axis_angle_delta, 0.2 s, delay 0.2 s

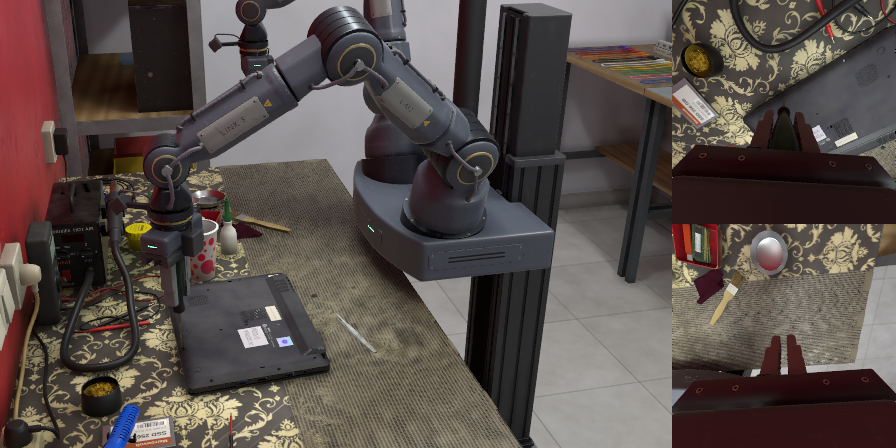R 341 -378 233, 0 0 -100, 0 -100 0, 8. L 568 304 124, 0 0 -100, -55 -83 0, 26. Base. Camera 588 1452 747, -22 -89 -41, -97 23 1

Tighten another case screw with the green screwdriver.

right position: 0.1 0.1 0.0; gripper: 0.9
left position: -0.2 0.3 0.9; rotation: -0.02 0.03 1.00 4.2; gripper: 0.0
base: 0.0 0.0 0.0
